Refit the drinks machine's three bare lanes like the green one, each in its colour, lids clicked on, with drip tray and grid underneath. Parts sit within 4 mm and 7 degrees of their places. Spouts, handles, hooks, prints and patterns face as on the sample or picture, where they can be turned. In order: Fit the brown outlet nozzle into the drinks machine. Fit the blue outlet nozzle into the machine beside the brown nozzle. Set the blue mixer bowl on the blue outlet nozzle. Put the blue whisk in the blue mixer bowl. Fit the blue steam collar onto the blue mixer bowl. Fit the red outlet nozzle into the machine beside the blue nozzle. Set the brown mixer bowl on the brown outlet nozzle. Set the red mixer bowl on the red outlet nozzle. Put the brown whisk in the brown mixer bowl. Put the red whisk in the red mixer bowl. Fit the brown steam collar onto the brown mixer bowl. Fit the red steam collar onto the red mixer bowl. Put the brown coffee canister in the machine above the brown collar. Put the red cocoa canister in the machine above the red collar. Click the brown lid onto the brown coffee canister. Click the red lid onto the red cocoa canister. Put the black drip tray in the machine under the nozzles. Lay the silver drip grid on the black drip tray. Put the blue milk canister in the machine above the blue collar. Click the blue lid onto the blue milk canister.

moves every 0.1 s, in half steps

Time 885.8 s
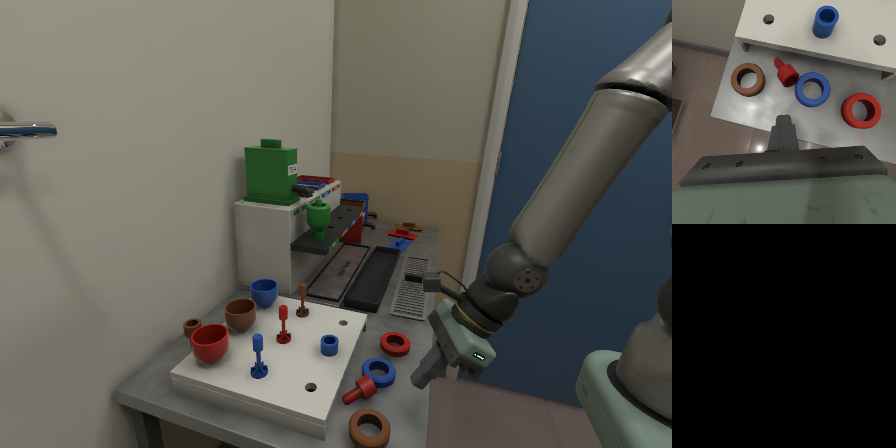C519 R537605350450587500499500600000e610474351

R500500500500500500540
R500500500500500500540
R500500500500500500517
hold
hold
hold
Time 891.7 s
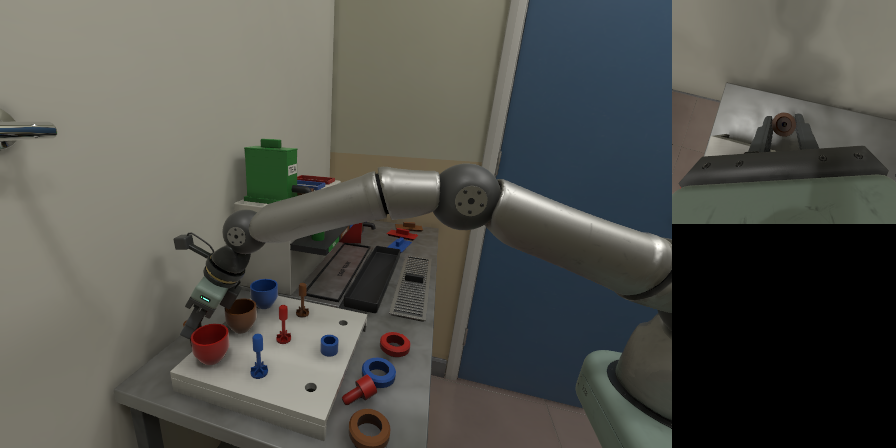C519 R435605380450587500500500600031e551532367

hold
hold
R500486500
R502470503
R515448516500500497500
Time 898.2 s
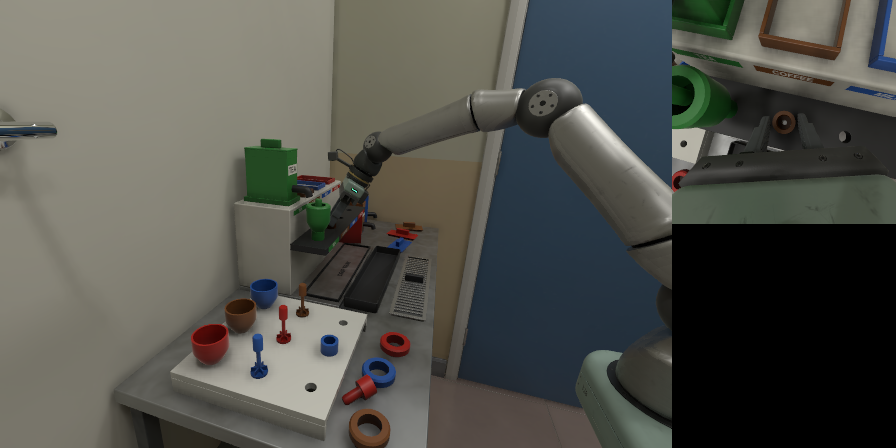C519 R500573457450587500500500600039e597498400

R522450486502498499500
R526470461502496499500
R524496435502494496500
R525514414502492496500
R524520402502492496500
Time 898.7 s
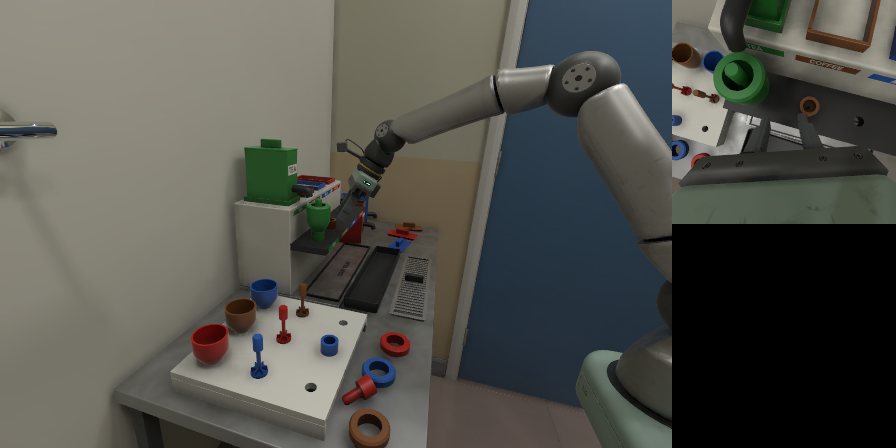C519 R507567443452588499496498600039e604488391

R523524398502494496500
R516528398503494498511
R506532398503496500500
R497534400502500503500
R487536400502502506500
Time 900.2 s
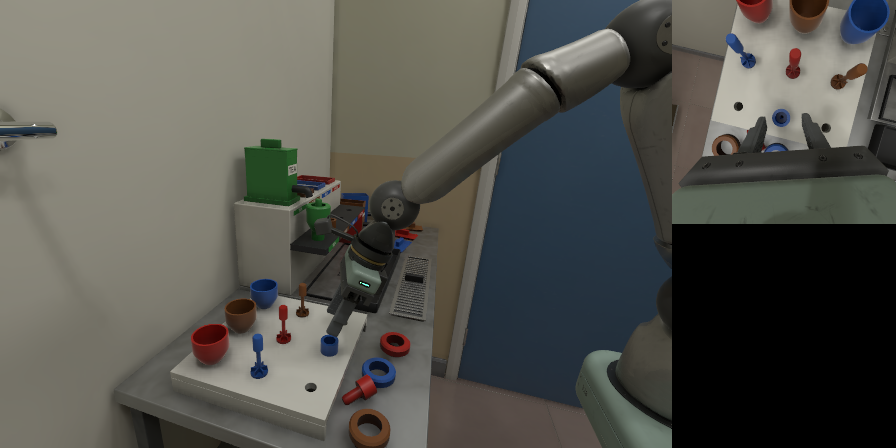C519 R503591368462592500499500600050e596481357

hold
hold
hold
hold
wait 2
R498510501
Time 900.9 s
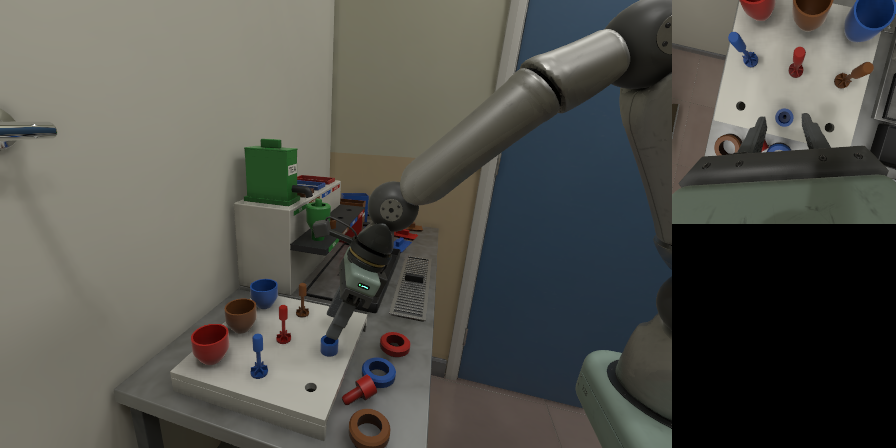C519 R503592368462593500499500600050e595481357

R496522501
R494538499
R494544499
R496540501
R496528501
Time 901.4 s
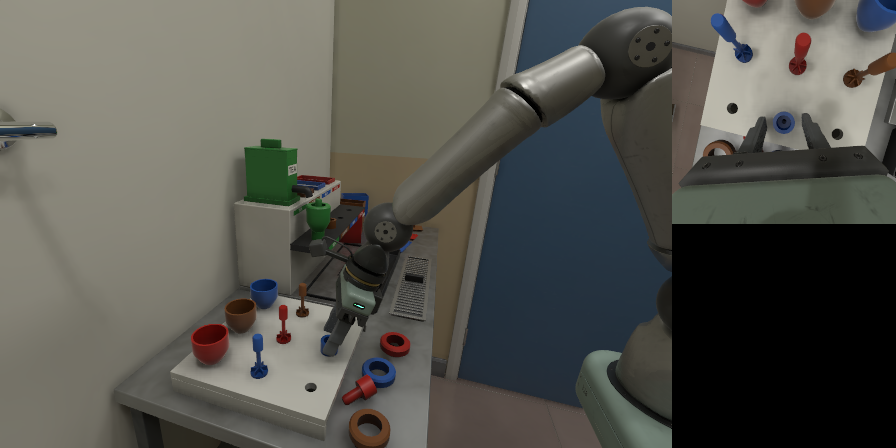C519 R502601368462593500499500600050e589485359

R497514500
hold
hold
R501500502500500500460
R501500502500500500460
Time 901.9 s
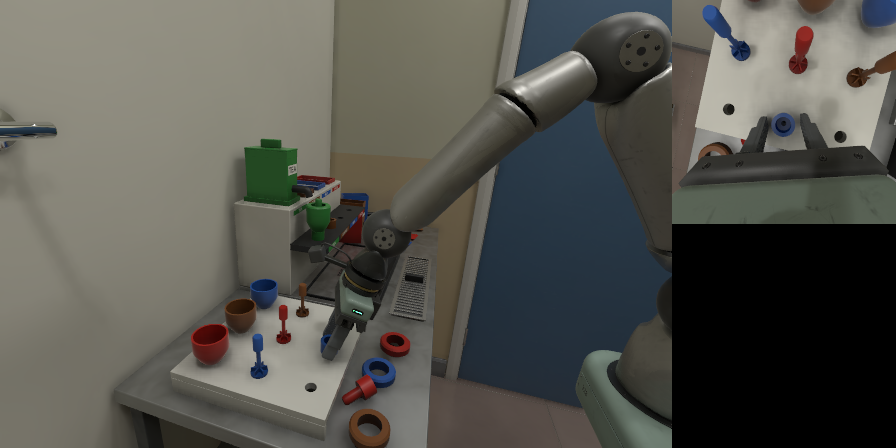C519 R502603368462593500499500600032e588485359

R500500500500500500460
R499500498500500500490
R500500500500500500490
R500500500500500500490
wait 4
R500486500
R500470500
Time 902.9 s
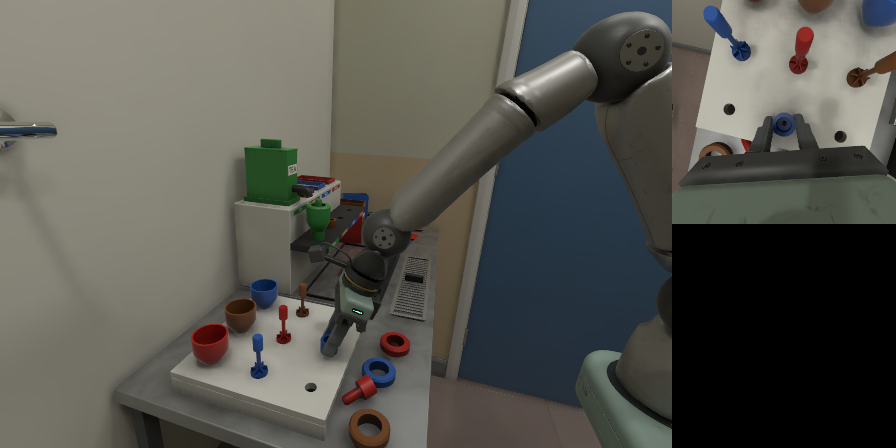C519 R501602368462593500499500600031e589485359

R501448502
R502434506
R503434530502500499500
R503442558
R503450580500498497500
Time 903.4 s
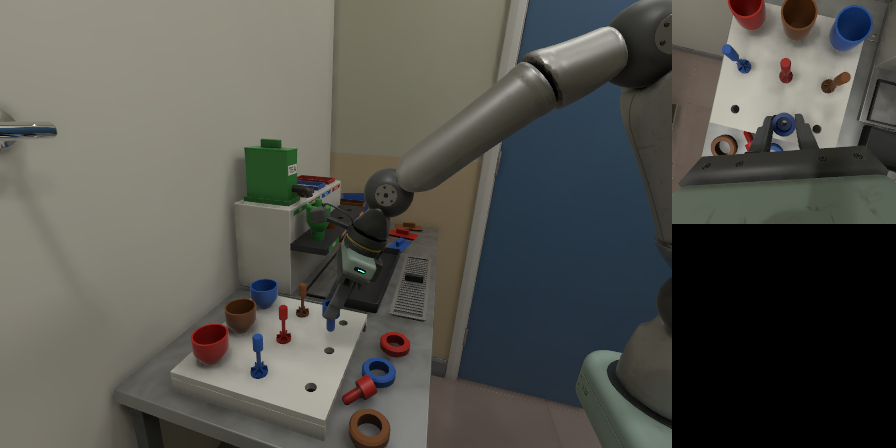C519 R502586374463593500499499600031e597480359

R504452592503498498500
R507456600
R510458600502500499500
R511460602
R514462599
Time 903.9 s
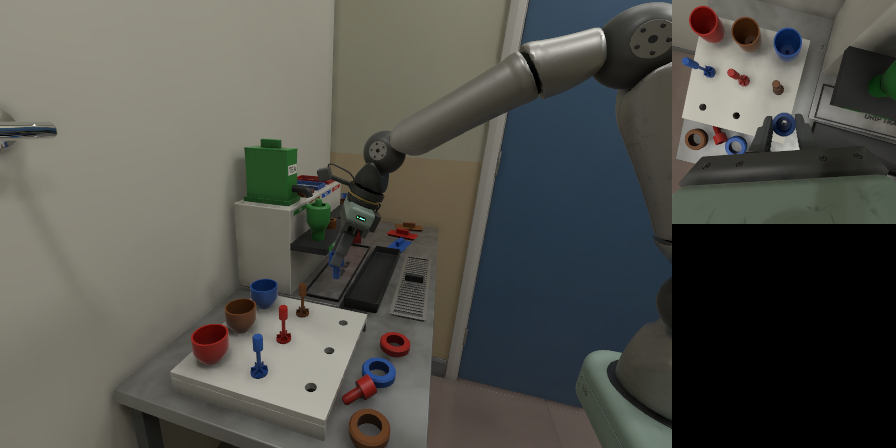C519 R504574401464593501498498600031e600481368

R517462600498502501500
R515462601
R514464602498500501500
R514468602500500503500
R514474605500502503500
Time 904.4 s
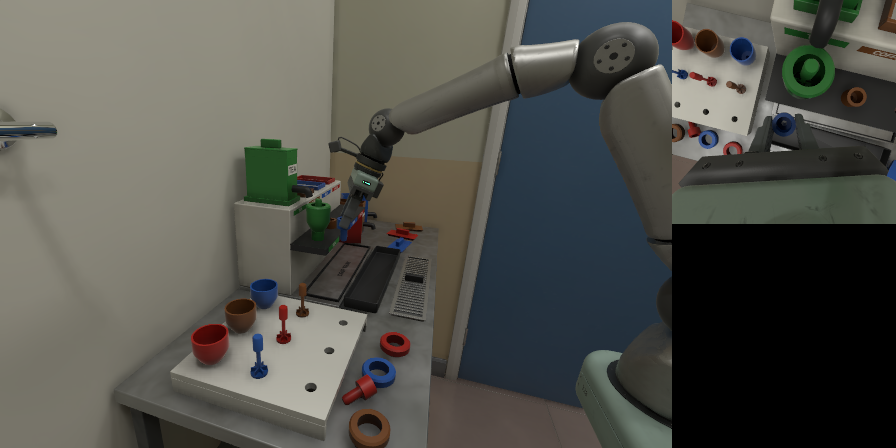C519 R508563429463593500499499600031e601484379

R509480606
R503490608
R499496608498500501500
R496504608
R493510608
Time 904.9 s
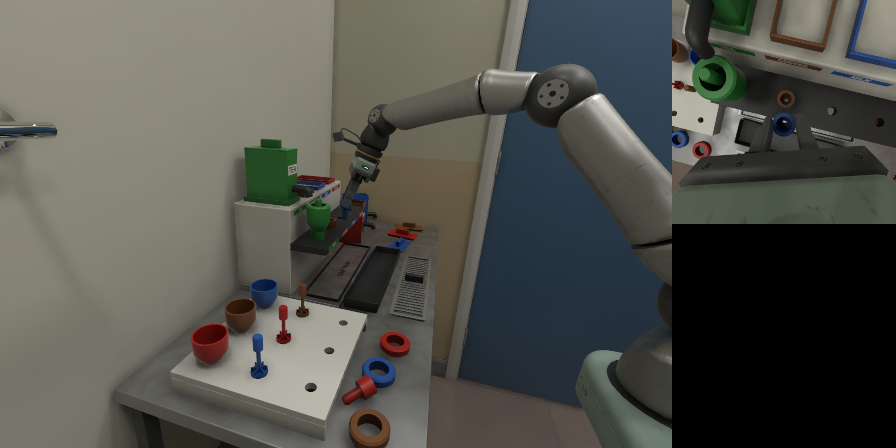C519 R509561459463593499499501600031e595496396

R490516600
R489518588
R491516564
R493510540
R497502520
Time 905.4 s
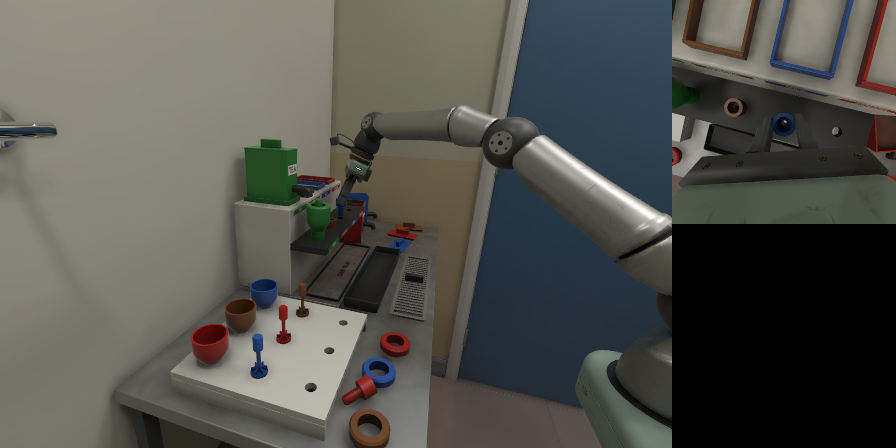C519 R507565478463593499499501600031e588516411

hold
hold
hold
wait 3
R499504498
R499508496
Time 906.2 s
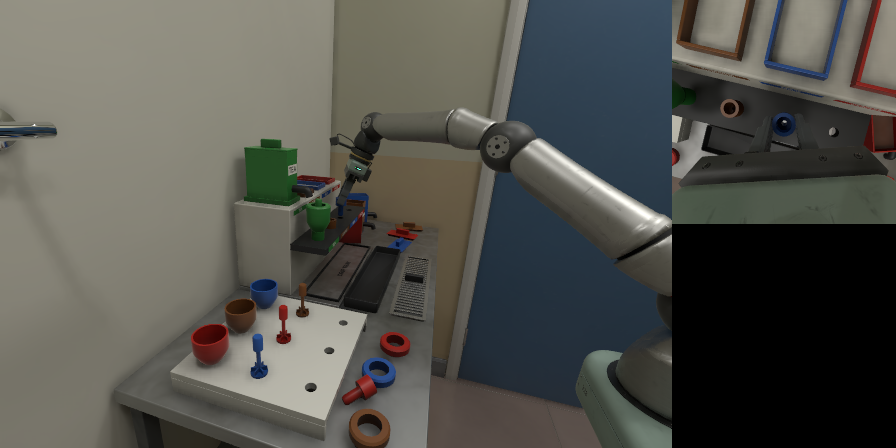C519 R507565480462593499499500600031e588516411

R499518496
R502528499
R500538500
R500546500
R499550498
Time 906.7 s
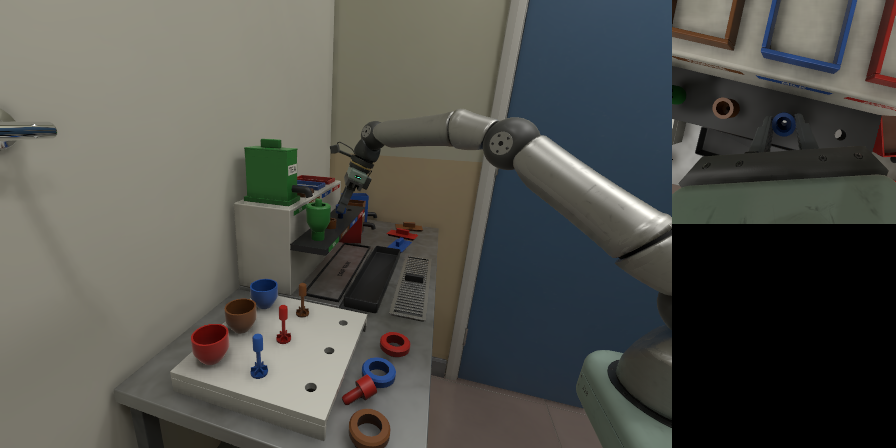C519 R507572479462592500499500600031e588515411

R499540498
R499526498
hold
R499512498
R499506498
R499504498
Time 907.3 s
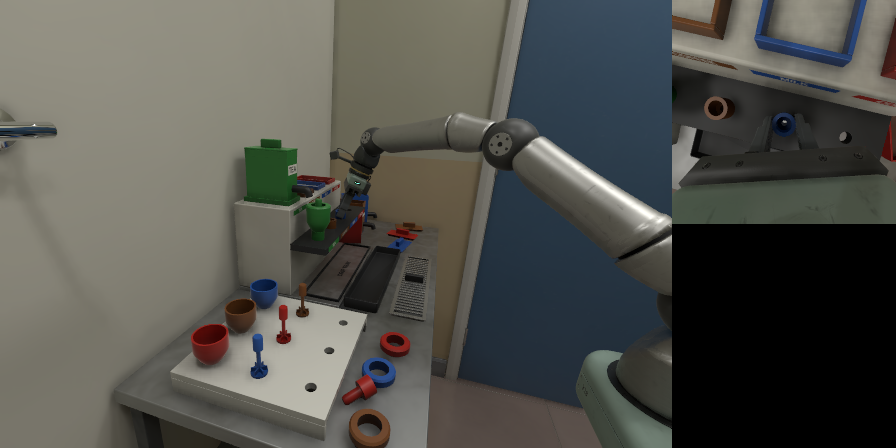C519 R507575479462593500499500600031e588515411

hold
hold
hold
hold
R499504498499500498514
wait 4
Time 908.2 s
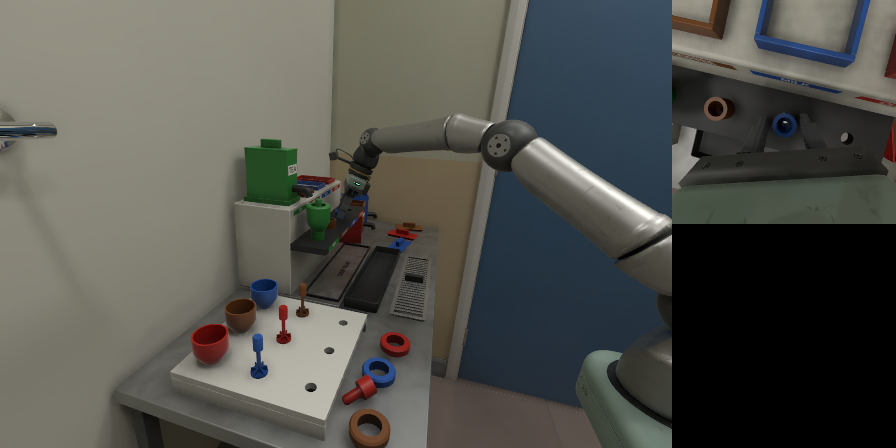C519 R507575479463593499499501600045e588516411

hold
R503488500
R507472500
R514452495
R518442484501500502500
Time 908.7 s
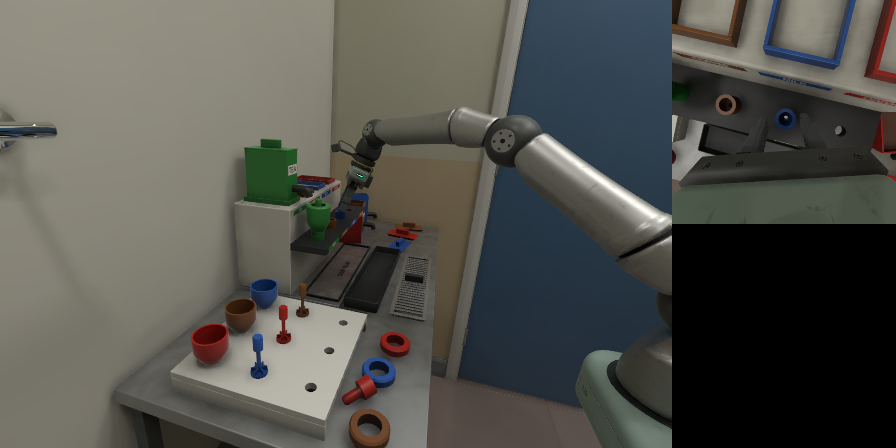C519 R509568478462593500499500600045e589514410

R519452456501498502500
R519472428501496502500
R517484410502494503500
R521488402502494503500
R522488396502494503500
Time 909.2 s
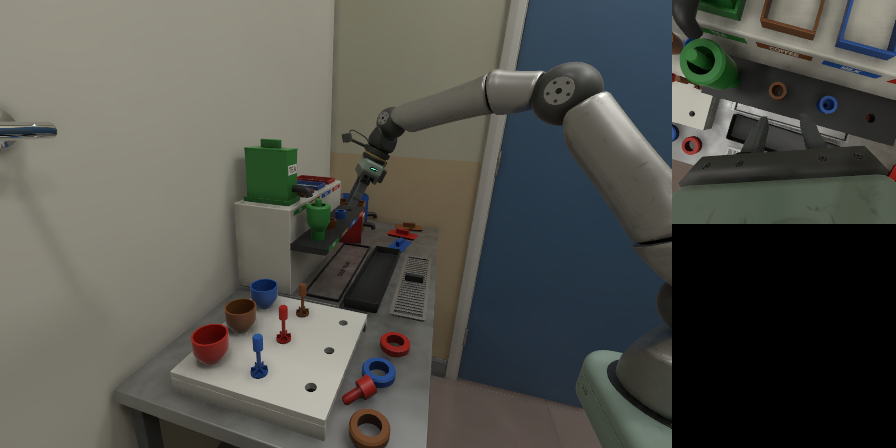C519 R514561459460592500496498600045e599493395

R519490396501494502500
R511492394500494503500
R499496396500494503530
R483500398499494506500
R469502398499494506500
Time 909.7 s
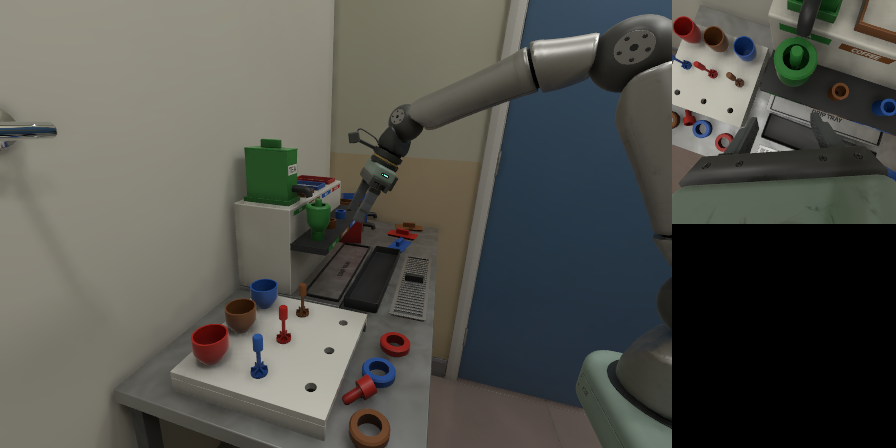C519 R514560428456590498490497599075e609480378

R455508406498496504500
R442516413498498504500
R432528429497500502500
R424536442497502500500
R417548462499504496500
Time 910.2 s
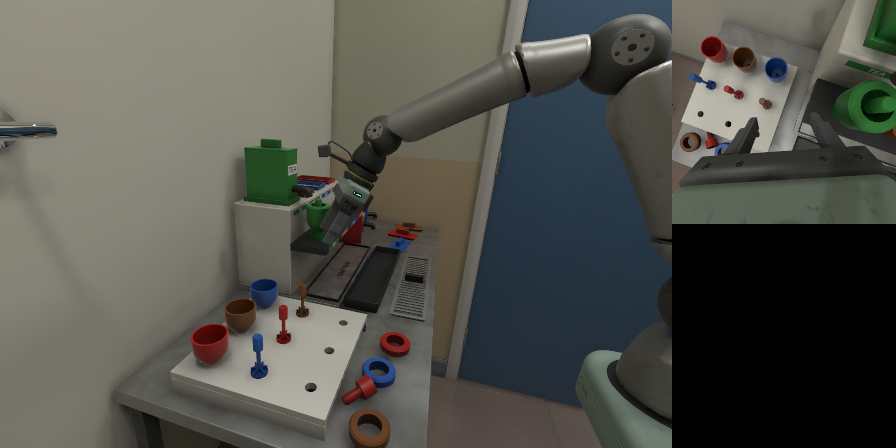C519 R496567408455589497490499599075e602482374

R414554475500506493500
R414558482500508493500
R416558485500510493500
R420554487498508494500
R429548488499508496500
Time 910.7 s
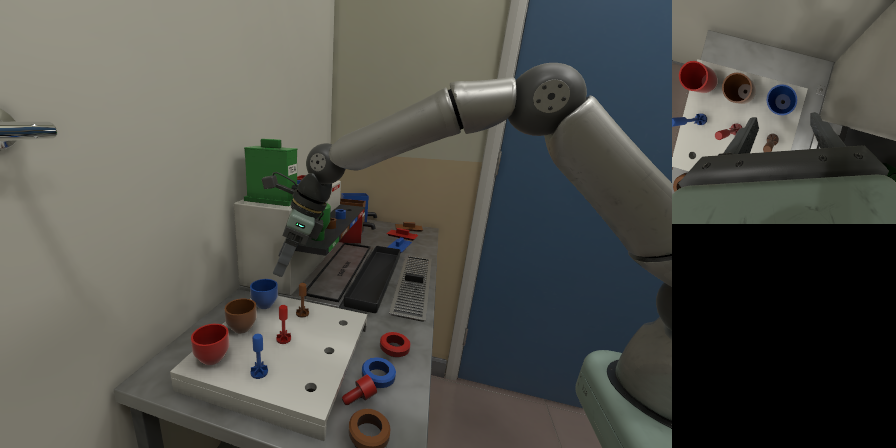C519 R473582403461592498497500600075e579497375

R450534493500506497500
R468522494500504497500
R484510499
hold
hold
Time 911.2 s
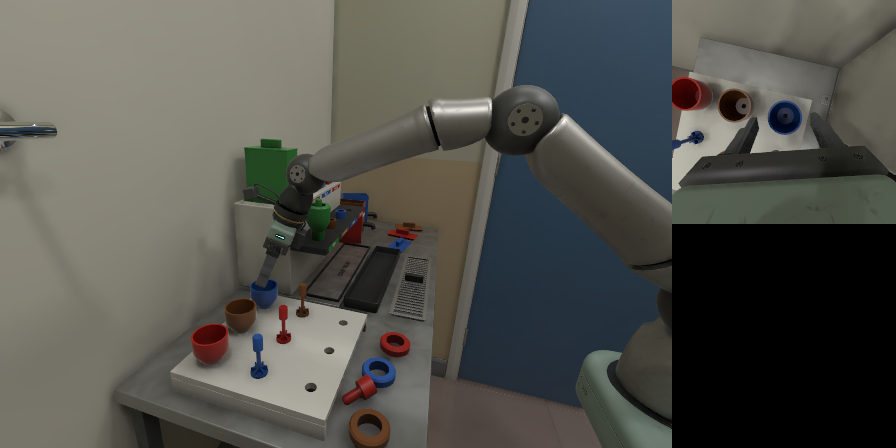C519 R467586402463593500500500600075e571504374

hold
hold
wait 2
R498510501
R496524501
R494538502
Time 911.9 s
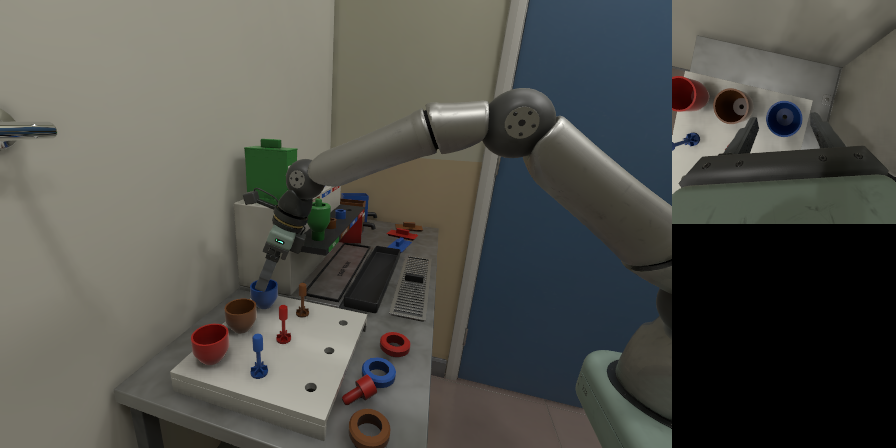C519 R466590402463593500500500600075e570505375

R496544501
R496540501
R496528501
R499516498
hold
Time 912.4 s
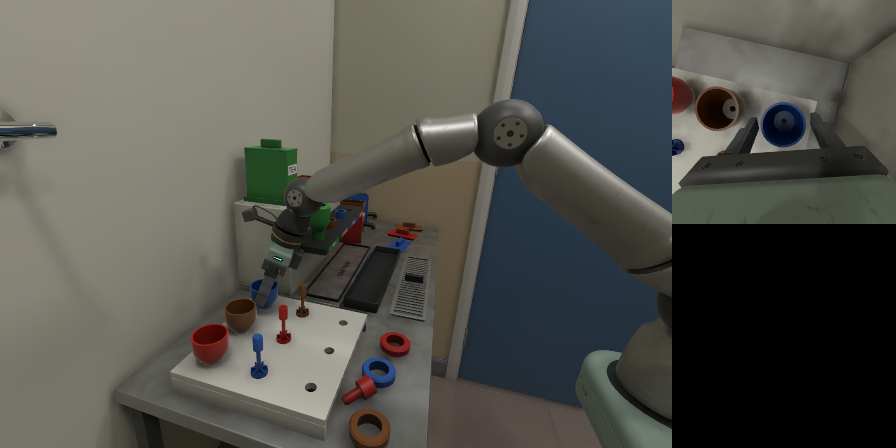C519 R466598402463593500500500600075e567509376

hold
R500498500500500500460
R500500500500500500460
R500500500500500500460
R500500500500500500490
R500500500500500500490
R500500500500500500490
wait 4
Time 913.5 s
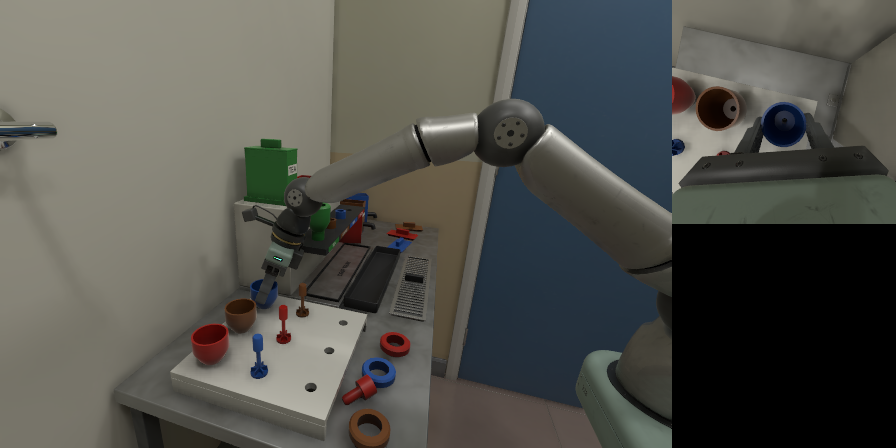C519 R466597402463593500500500600056e567509376

R500486500
R501470502
R510446503
R521428504500502497500e524464485
R543418508501504494500e536452481
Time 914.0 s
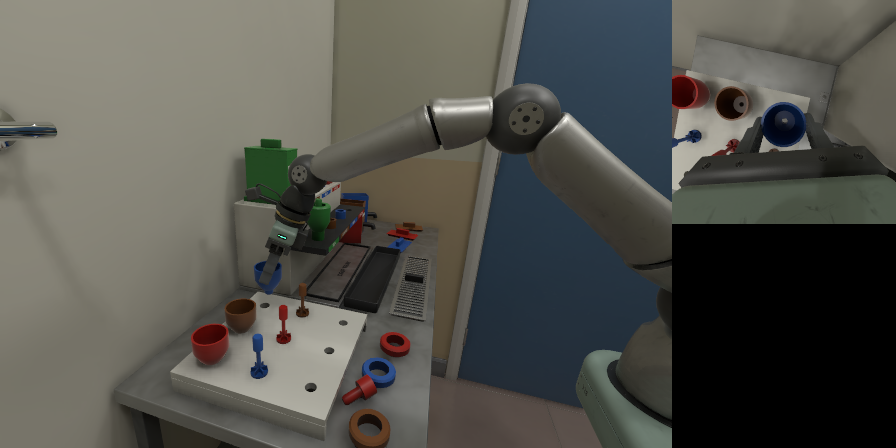C519 R469584403464593500501500600056e571504374

R563420510501504492500
R574422515501504492500
R576422515501506492500
R576424521501506492500
R574426529500504493500
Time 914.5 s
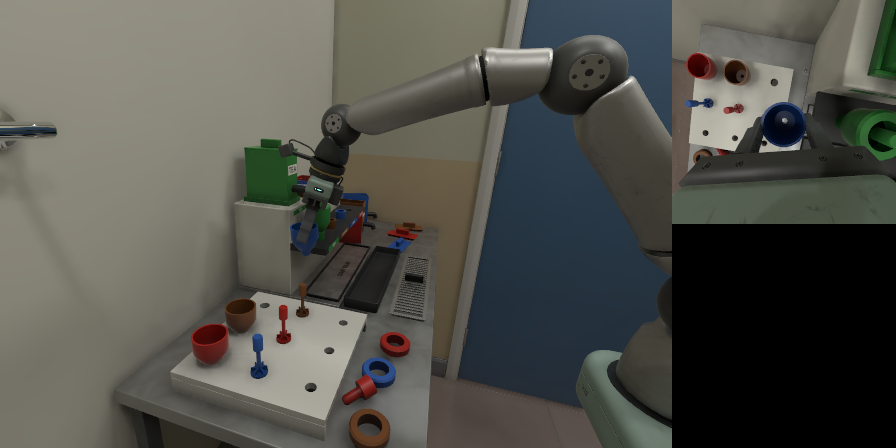C519 R489563408470595503505498600056e586489370

R572432543498504494500
R571438552
R565448564497500500500
R561454574496498501500
R554464585495498504500
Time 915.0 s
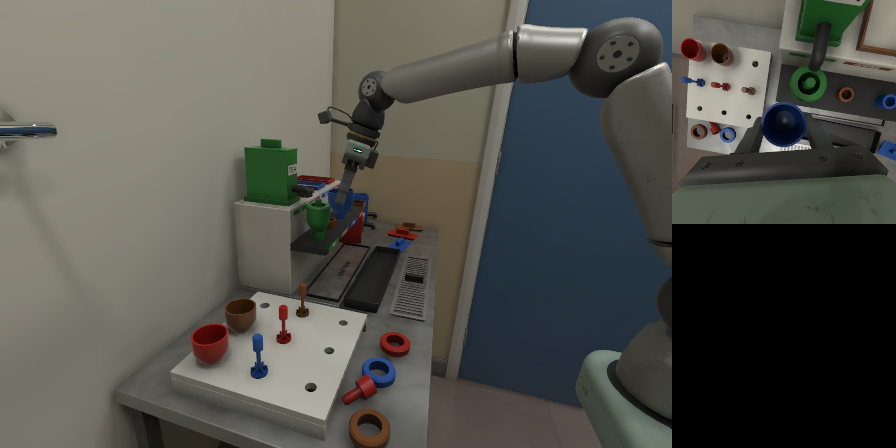C519 R507548425471596500506501600056e598483373

R547474590495498506500
R536486598498498507500
R525496604499496506500
R511510604499496506500
R498524604501498504500
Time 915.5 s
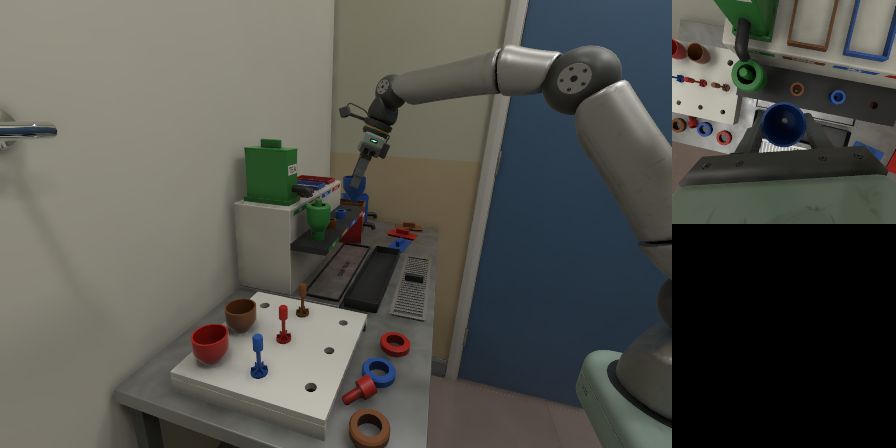C519 R515546449466594497503504600056e598489387

R484534602504498505500
R475540596504496505500
R472544589504496505500
R474542579505498504500
R480530557
